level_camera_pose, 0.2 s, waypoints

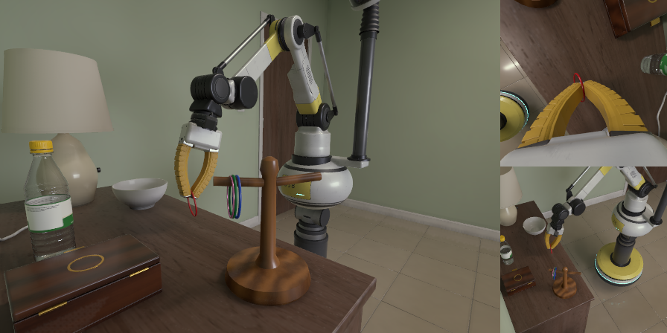R -141 176 574, -17 95 -25, -82 -28 -50, 0. Camera 253, 0 18 98, 100 -1 0
R465544394483595475418472450000

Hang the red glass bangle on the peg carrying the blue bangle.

R466538381487595473413476456000
